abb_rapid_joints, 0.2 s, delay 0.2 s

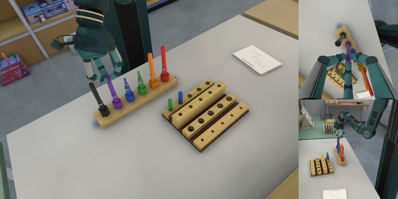R joints 50 6 115 -8 -82 -169, 316 -300 171, 0 0 -100, -46 89 0, 12, tips 0 -15 152, 12 7 152, -13 7 152. Torso joints 817. Camera 746 -411 546, -56 31 -77, 59 80 -11
MoveAbsJ [49.5,5.8,115.4,-8.2,-81.8,-168.8], vmax, fine, tool0;
g_MoveTo 12.5;
Set_thumb [0.0,-14.6,151.9];
Set_index [12.5,7.2,152.0];
Set_middle [-12.6,7.3,151.9];
Set_torso [817.3];

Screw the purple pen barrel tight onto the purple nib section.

MoveAbsJ [42.6,10.4,109.2,-34.2,-95.9,-130.2], vmax, fine, tool0;
g_MoveTo 0.0;
Set_thumb [0.0,-0.1,144.6];
Set_index [-5.1,-3.1,140.6];
Set_middle [4.9,-2.8,140.7];
